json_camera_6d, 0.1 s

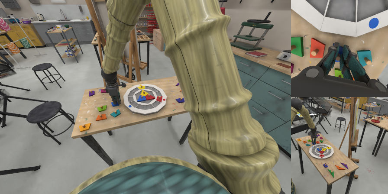R -211 30 719, 0 73 68, 13 68 -72, 13. Base. Head -21 43. Camera 1348, 0 -73 -68
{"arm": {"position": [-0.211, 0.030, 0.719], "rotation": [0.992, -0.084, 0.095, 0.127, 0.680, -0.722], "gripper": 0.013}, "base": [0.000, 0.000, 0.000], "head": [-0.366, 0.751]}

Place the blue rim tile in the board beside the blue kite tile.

{"arm": {"position": [-0.208, 0.016, 0.707], "rotation": [0.985, -0.116, 0.131, 0.175, 0.675, -0.717], "gripper": 0.000}, "base": [0.000, 0.000, 0.000], "head": [-0.365, 0.751]}
